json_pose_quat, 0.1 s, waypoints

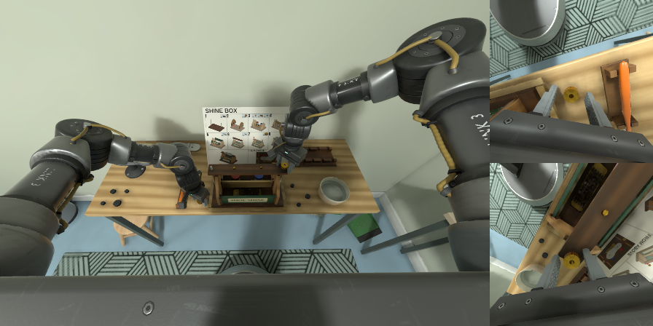R 528 -161 989, -1 0 -100, 69 72 0, 44. L 462 201 819, 0 0 -100, 50 87 -1, 52. Base. Camera 124 0 1555, 60 -1 -80, -1 -100 0
{"right": {"position": [0.528, -0.161, 0.989], "rotation": [0.003, -0.371, -0.929, 0.000], "gripper": 0.044}, "left": {"position": [0.462, 0.201, 0.819], "rotation": [0.001, -0.256, -0.967, 0.002], "gripper": 0.052}, "base": [0.000, 0.000, 0.000]}

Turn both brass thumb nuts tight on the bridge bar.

{"right": {"position": [0.528, -0.161, 0.990]}, "left": {"position": [0.462, 0.201, 0.817], "rotation": [0.000, -0.256, -0.967, 0.002]}}
